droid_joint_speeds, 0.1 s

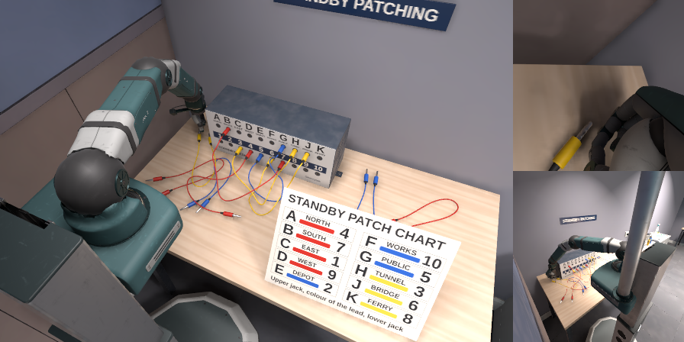R joints -20 87 50 23 -15, 671 233 27, -20 -24 -95, 80 52 -30, 0, tips 17 40 106, 19 51 108, 7 44 72. Torso joints 792. Base. Camera -149 -433 963, 58 30 -76, 42 -91 -5

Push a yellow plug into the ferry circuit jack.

[0.01, 0.24, -0.30, 0.06, -0.01, 1.00, 0.000, 0.000, 0.000, 0.000, 0.000, 0.000, 0.000, 0.000, -0.010, 0.000, 0.000, 0.000, 0.00]
